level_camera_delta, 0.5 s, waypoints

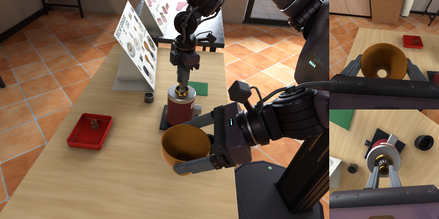R 71 456 660, 0 100 0, 41 0 -91, 21. L 46 358 294, -82 56 13, 15 0 99, 94. Base. Camera 641, 1 67 75, 100 -2 0

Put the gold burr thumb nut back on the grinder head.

R501501501500523500479 L500500500500500500494
